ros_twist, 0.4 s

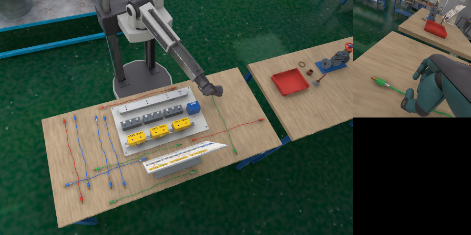R 671 263 853, -31 8 -95, 26 97 0, 9, tips 17 28 104, 18 67 105, 7 36 87, -9 31 78, -19 32 70. Base. Camera 1253 -544 2276, -33 29 -90, 50 86 9

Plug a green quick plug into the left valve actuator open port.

twist: {linear: {x: -0.102, y: 0.031, z: -0.075}, angular: {x: 0.00, y: 0.00, z: 0.03}}
gripper: {position: 0.009}
thumb: {thumb_x: 0.000, thumb_y: 0.000, thumb_z: 0.000}
index: {index_x: 0.000, index_y: 0.000, index_z: 0.000}
middle: {middle_x: 0.000, middle_y: 0.000, middle_z: 0.000}
ring: {ring_x: 0.000, ring_y: 0.000, ring_z: 0.000}
little: {little_x: 0.000, little_y: 0.000, little_z: 0.000}
cmd_vel: {linear: {x: 0.000, y: 0.000}, angular: {z: 0.000}}
